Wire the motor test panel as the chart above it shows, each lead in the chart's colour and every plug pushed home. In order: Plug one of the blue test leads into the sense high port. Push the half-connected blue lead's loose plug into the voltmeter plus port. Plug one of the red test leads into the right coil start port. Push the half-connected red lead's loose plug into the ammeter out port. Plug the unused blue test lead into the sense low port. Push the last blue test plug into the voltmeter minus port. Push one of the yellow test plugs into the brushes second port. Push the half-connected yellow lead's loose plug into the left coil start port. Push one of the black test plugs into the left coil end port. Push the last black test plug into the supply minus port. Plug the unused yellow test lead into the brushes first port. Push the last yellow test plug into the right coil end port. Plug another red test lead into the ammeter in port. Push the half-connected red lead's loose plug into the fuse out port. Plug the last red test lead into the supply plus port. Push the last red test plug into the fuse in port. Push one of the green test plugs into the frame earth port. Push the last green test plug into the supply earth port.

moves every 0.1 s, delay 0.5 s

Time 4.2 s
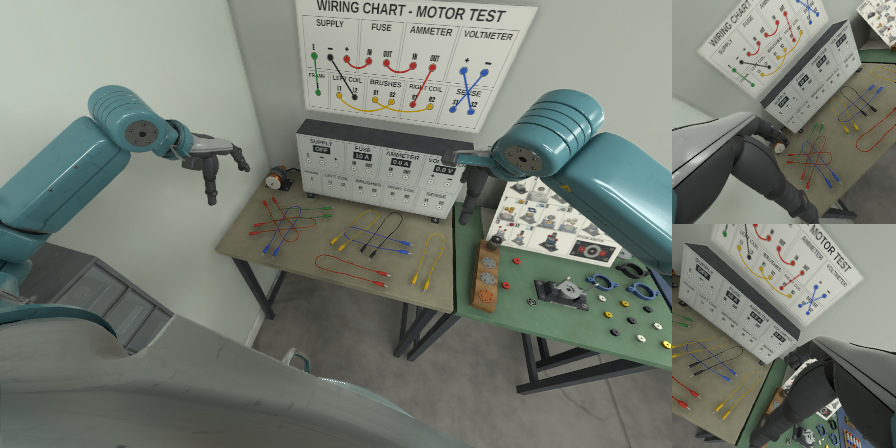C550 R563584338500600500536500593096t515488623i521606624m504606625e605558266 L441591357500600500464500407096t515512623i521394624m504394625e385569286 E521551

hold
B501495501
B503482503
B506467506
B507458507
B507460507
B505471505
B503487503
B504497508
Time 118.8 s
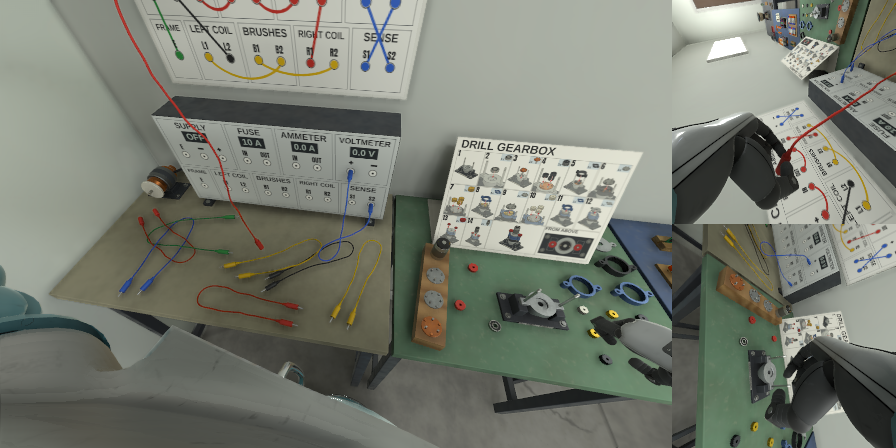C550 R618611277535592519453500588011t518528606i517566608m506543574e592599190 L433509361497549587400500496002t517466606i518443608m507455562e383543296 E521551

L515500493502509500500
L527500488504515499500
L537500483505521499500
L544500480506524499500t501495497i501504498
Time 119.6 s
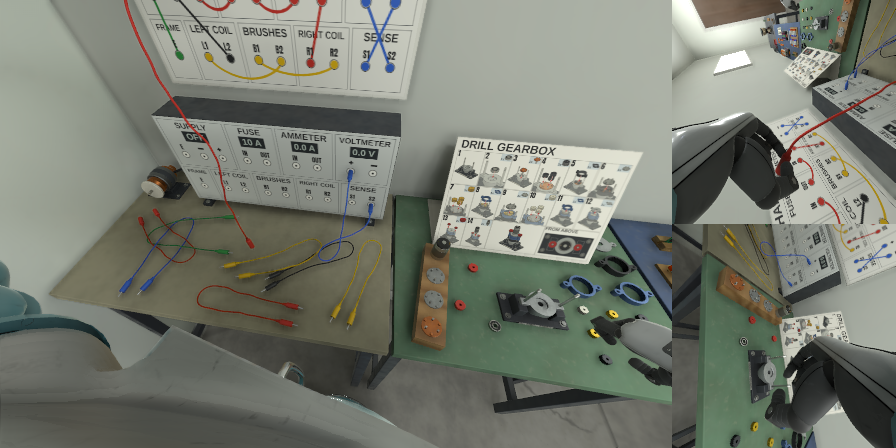C550 R618611277535592519453500588011t518528606i517566608m506543574e592599190 L441509358512546588401501513002t517466606i518443608m507455562e386546299 E521551

L547500479505526495500
L547500480505526495500
L546500480505526495500
L546501480504526494500
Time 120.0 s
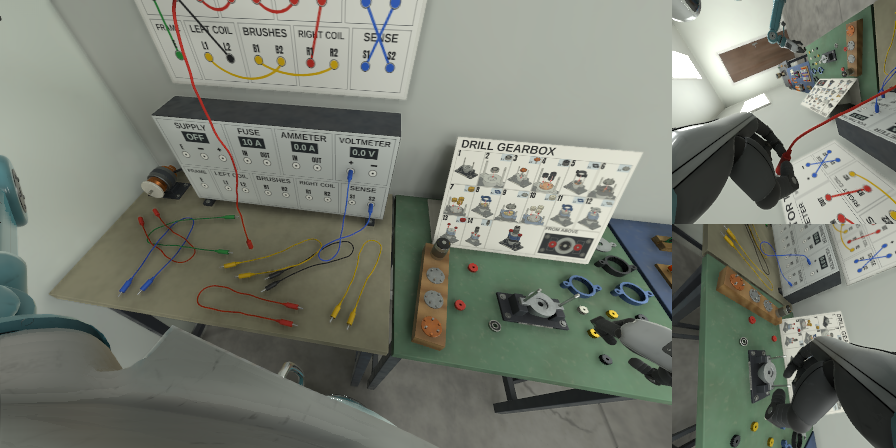C550 R618611277535592519453500588011t518528606i517566608m506543574e592599190 L462509349545536582412500548002t517466606i518443608m507455562e394551307 E521551

L543503481503525494500
L533510484502521495500
L520519486501515496500
L502529488501508498500
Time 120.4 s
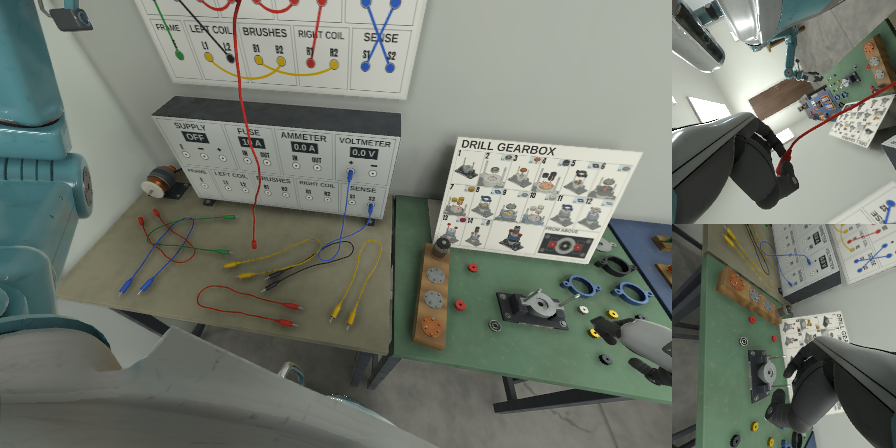C550 R618611277535592519453500588011t518528606i517566608m506543574e592599190 L484509339575527561437500577002t518466606i519443608m507455562e409556317 E521551

L486534490501503499500
L475534490500501500500
L469531489t501494497i501505497
L465526487t501493497i501506497
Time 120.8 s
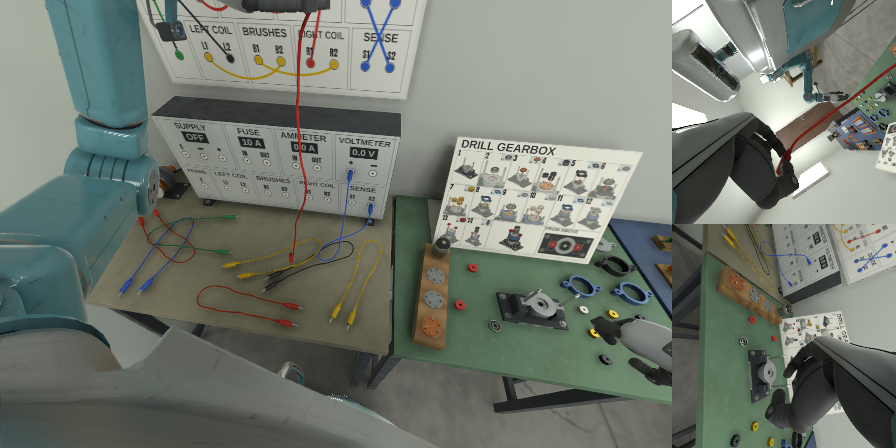C550 R618611277535592519453500588011t518528606i517566608m506543574e592599190 L500511330592518534466500594002t518466606i519443608m507455562e423563320 E521551

L463523486t501492496i501507496
L462521485t501491496i501508496
L464518486t501490495i501509495
L472513490t501489494i502510494
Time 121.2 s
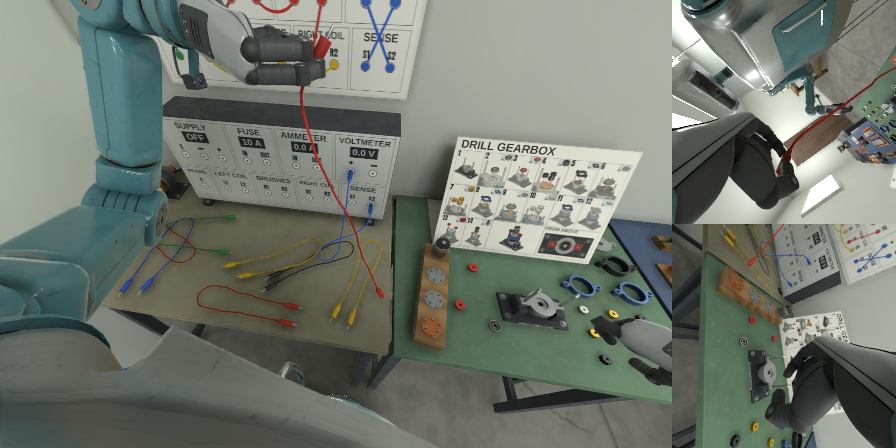C550 R618611277535592519453500588011t518528606i517566608m506543574e592599190 L494525326594516529470500595002t518466606i519443608m507455562e416576311 E521551

L481508494
L491504497
Lt501492496i501507496
L500500500t501495498i501505498
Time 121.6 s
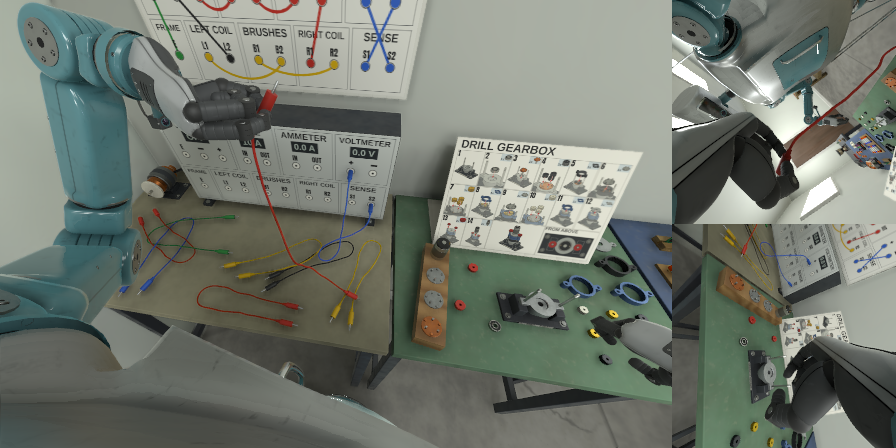C550 R618611277535592519453500588011t518528606i517566608m506543574e592599190 L479535320594516530470500595002t518466606i518443608m507455562e407584298 E521551

hold
hold
hold
hold
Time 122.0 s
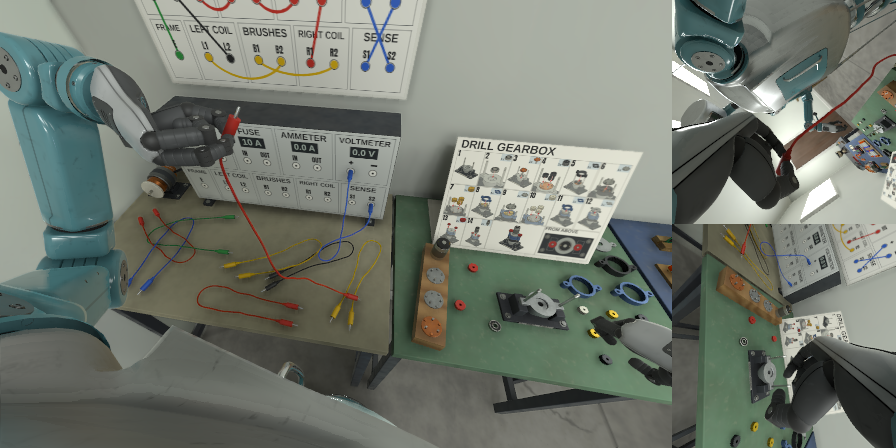C550 R618611277535592519453500588011t518528606i517566608m506543574e592599190 L472538317594516529470500595002t518466606i518443608m507455562e406586294 E521551

hold
hold
hold
L497500505
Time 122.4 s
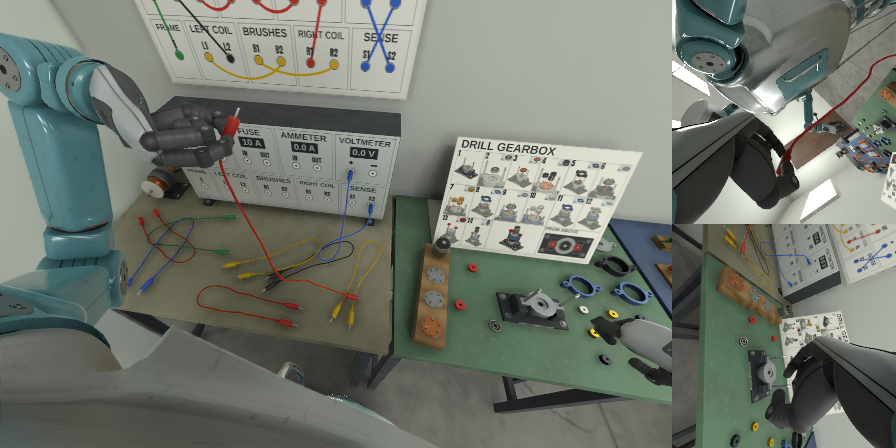C550 R618611277535592519453500588011t518528606i517566608m506543574e592599190 L472538317594517529470500596002t518466606i519443608m507455562e406586294 E521551

L493503512500499501500
L489512517499495503500
L485524519498490506500
L482539515496485510500e488510471
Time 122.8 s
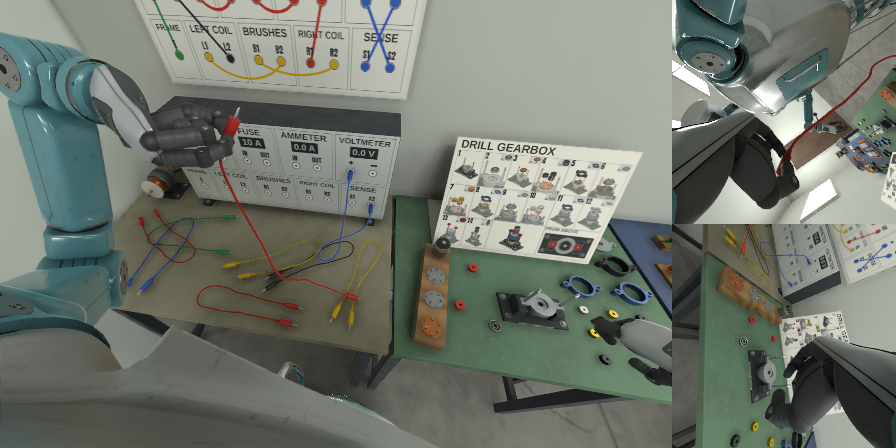C550 R618611277535592519453500588011t518528606i517566608m506543574e592599190 L472538317594517529470500596002t518466606i519443608m507455562e406586294 E521551

L482550511494481512500i501505497e488515461
L484556509493479513500t500493497i501506497
L487558511492478513500t500492496i501507496
L495556516490479513500t501491495i502508495
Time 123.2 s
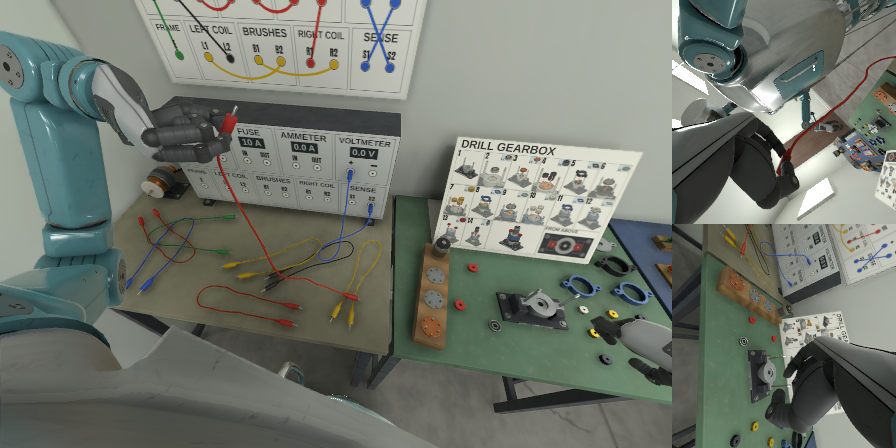C550 R618611277535592519453500588011t518528606i517566608m506543574e592599190 L468541323592519534466500594002t518466606i519443608m507455562e404586292 E521551

L504553522489480512500t501490495i502509495
L513551529489482511500t501489494i502510494
L518549533489483510500
L520548534488483509500
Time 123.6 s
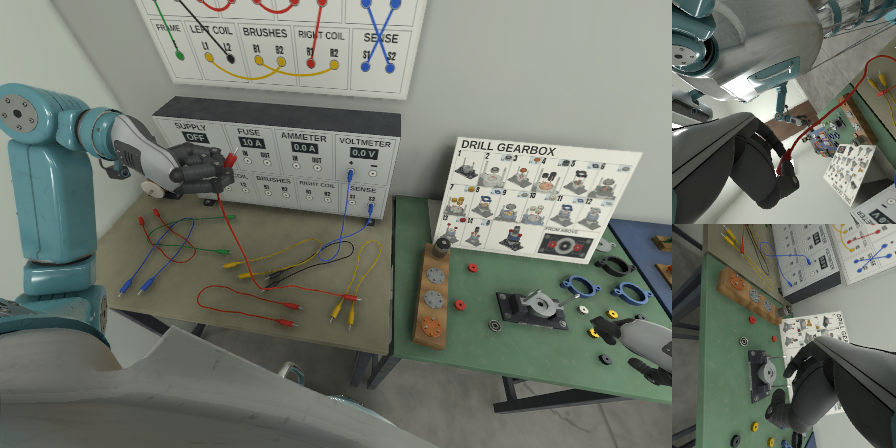C550 R618611277535592519453500588011t518528606i517566608m506543574e592600190 L460564329575538554441500581002t518466606i518443608m507455562e402594275 E521551

L521548534487483508500e519507515
L521549535487483507500e525508517
L521549535487483506500e527507519
L521549534487483505500e529506519
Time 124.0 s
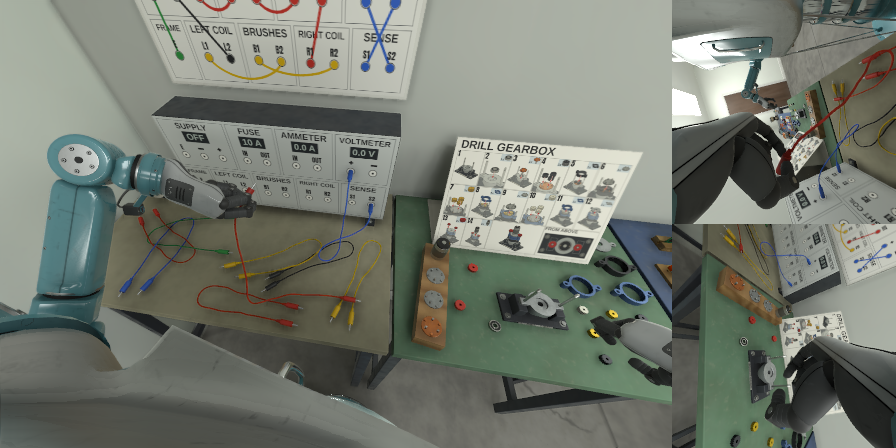C550 R618611277535592519453500588011t518528606i517566608m506543574e592599190 L462587339550558564421500561002t518466606i519443608m507455562e404597271 E521551

L520549533488484504500e531505520
L517545531490487503500e530503520
L514538530492490502500
L511525530495494501500
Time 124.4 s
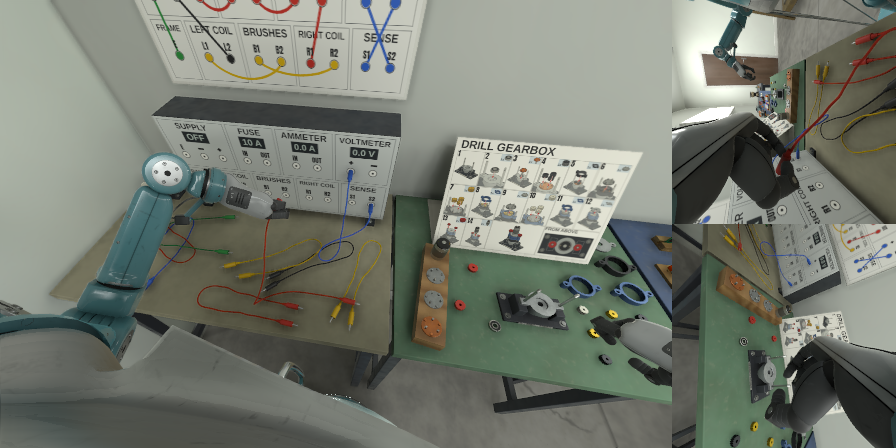C550 R618611277535592519453500588011t518528606i517566608m506543574e592600190 L469609354527574561408500540002t518466606i519443608m507455562e413600278 E521551

L508512529497497500500
L505504523499498500500
L504501514
L502500507t501491496i501509495
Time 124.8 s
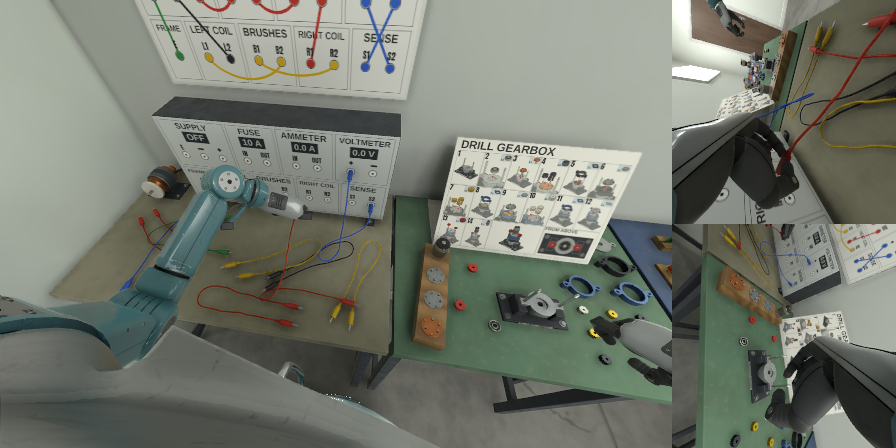C550 R618611277535592519453500588011t518528606i517566608m506543574e592600190 L476630367511585552402500520002t518466606i519443608m507455562e425601286 E521551

Lt501494498i501506497
Lt501495498i501505498
hold
Li501505497
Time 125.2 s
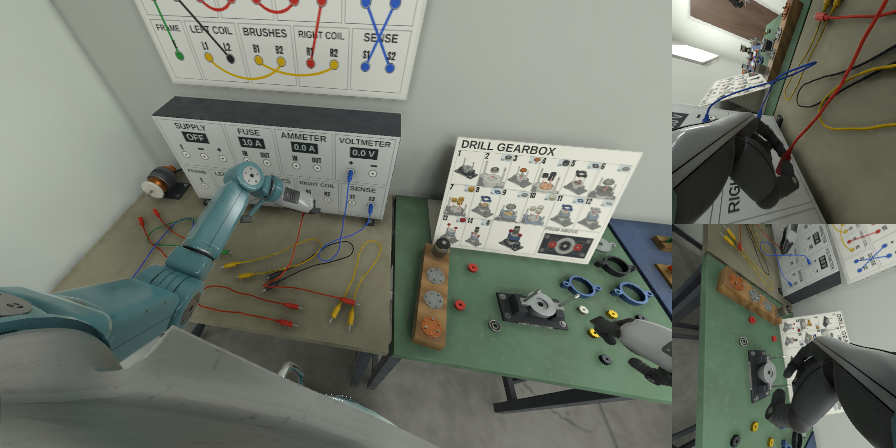C550 R618611277535592519453500588011t518528606i517566608m506543574e592599190 L478635377508587548401500516002t518466606i519443608m507455562e431598294 E521551

hold
hold
L499499495
L498499489
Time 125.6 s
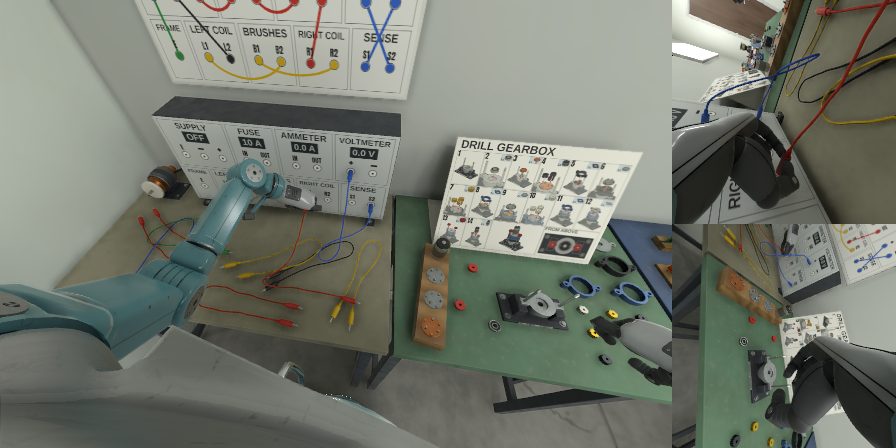C550 R618611277535592519453500588011t518528606i517566608m506543574e592599190 L479635378508587549401500515002t518466606i519443608m507455562e431597295 E521551

L496500480
L495500473
L495501469
L495501470
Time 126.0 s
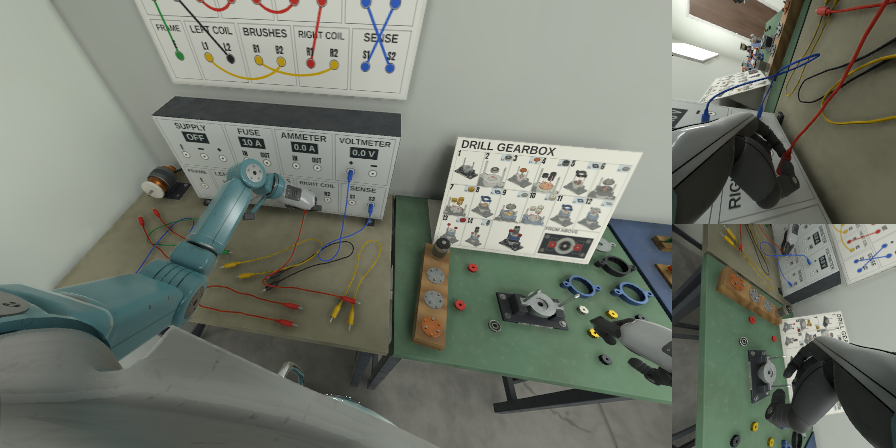C550 R618611277535592519453500588011t518528606i517566608m506543574e592599190 L479635378508587549401500515002t518466606i519443608m507455562e431598294 E521551

L496500477e493507479
L497500485
L499500492
hold
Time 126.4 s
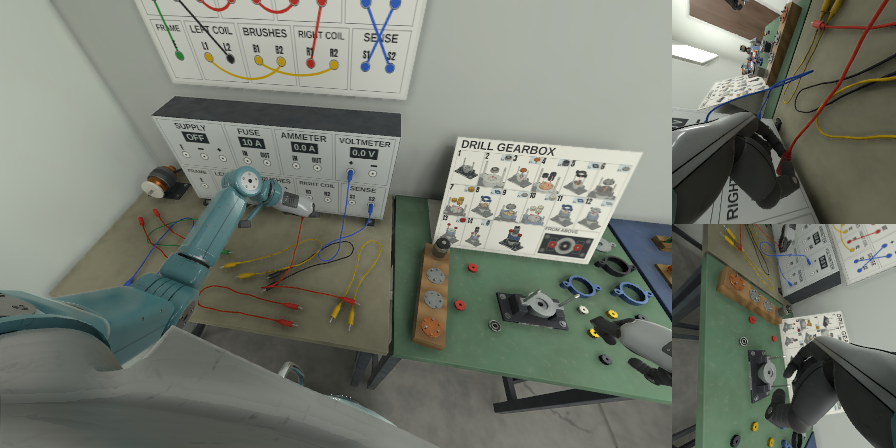C550 R618611277535592519453500588011t518528606i517566608m506543574e592599190 L477635369508587549401500515002t518466606i519443608m507455562e426601285 E521551

hold
hold
hold
hold
